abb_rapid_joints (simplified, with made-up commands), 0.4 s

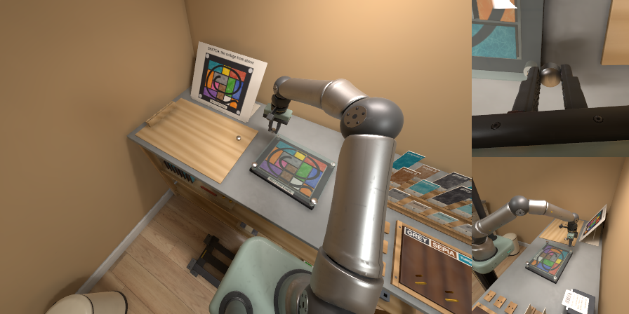R joints -13 54 34 72 -31 63 -134, 581 341 84, 1 0 -100, -7 100 0, 23. Torso joints 510. Base. Camera -6 188 690, 49 30 -82, 53 -85 0
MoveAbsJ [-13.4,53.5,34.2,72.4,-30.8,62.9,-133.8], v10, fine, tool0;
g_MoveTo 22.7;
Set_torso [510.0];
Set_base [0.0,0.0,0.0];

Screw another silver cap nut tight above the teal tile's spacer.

MoveAbsJ [-7.7,55.6,39.7,72.8,-36.1,63.7,-162.3], v100, fine, tool0;
g_MoveTo 0.0;
